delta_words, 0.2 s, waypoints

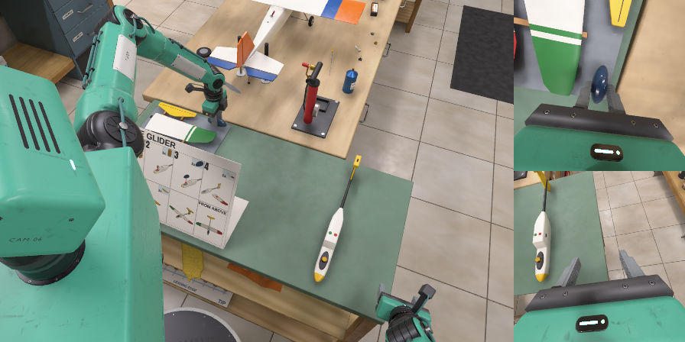R 369 948 287, 27 71 66, 92 1 -39, 75. L -152 1020 979, 0 100 0, 39 0 92, 30. Base. Camera 1065, 0 81 58, 100 0 0

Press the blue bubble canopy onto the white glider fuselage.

R near 1 tipaway 0 L right 50 up 30 near 80 cw 9 close 10 B500500500
